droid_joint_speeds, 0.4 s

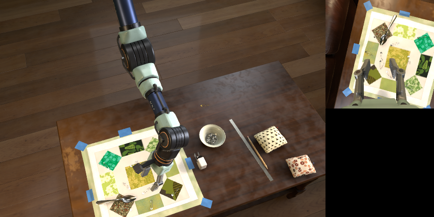R joints -59 33 51 -24 -80 -99, 355 417 112, 38 -13 -92, -32 -95 0, 51. Torso joints 159. Base. Camera 639 681 1144, -45 -33 -83, -59 80 0

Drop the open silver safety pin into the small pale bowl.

[0.00, 0.00, -0.02, 0.00, 0.02, 0.00, 0.47, -0.090, 0.000, 0.000, 0.000]
